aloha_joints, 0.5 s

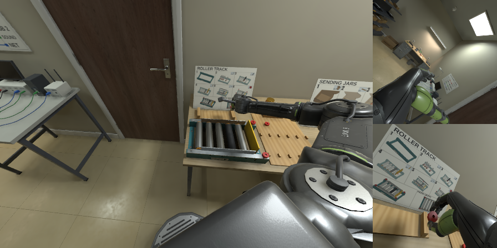R joints 71 78 -95 95 17 -56 103, 519 -563 130, 31 -22 -93, 62 -69 37, 22, tips 15 28 124, 25 64 126, 6 65 125, -10 43 56, -22 42 51. L joints -7 104 59 143 48 -97 164, 383 343 621, 99 -15 3, -14 -99 -2, 96, tips 15 12 123, 21 -106 124, 4 -106 125, -13 -107 122, -28 -104 102. Torso joints 456. Base. Head -26 47. Camera 96 -34 625, 61 -30 -73, -43 -90 0
[-0.117, 1.815, 1.029, 2.496, 0.831, -1.691, 2.867, 1.00, 0.015, 0.012, 0.123, 0.021, -0.106, 0.124, 0.004, -0.106, 0.125, -0.013, -0.107, 0.122, -0.028, -0.104, 0.102, 1.244, 1.365, -1.653, 1.666, 0.291, -0.971, 1.792, 0.23, 0.015, 0.028, 0.124, 0.025, 0.064, 0.126, 0.006, 0.065, 0.125, -0.010, 0.043, 0.056, -0.022, 0.042, 0.051, 0.456, 0.000, 0.000, 0.000, -0.449, 0.819]

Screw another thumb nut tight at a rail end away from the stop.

[-0.123, 1.836, 1.030, 2.495, 0.835, -1.695, 2.882, 1.00, 0.015, 0.012, 0.123, 0.021, -0.106, 0.124, 0.004, -0.106, 0.125, -0.013, -0.107, 0.122, -0.028, -0.104, 0.102, 1.241, 1.363, -1.655, 1.653, 0.292, -0.959, 1.794, 0.08, 0.017, 0.043, 0.120, 0.023, 0.055, 0.123, 0.006, 0.060, 0.123, -0.011, 0.044, 0.055, -0.021, 0.041, 0.052, 0.456, -0.026, 0.092, 0.218, -0.449, 0.819]
